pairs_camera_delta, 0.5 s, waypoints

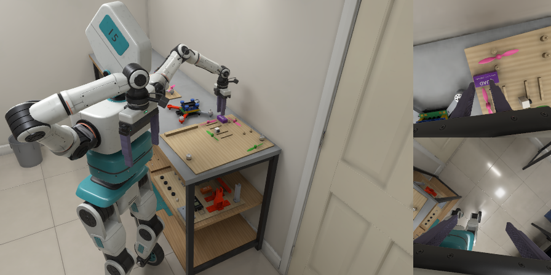R -206 45 1057, -3 84 54, -46 47 -75, 128. L 87 -158 2009, -3 84 54, 44 50 -75, 38. Base. Camera 1020, 3 -84 -54

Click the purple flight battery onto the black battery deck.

R: position x=+0 y=+0 z=+0 | L: position x=+10 y=+8 z=-4 rotation rx=+0.2 ry=-4.0 rz=-2.5 | base forward=+0 left=+0 turn_left=+0.0
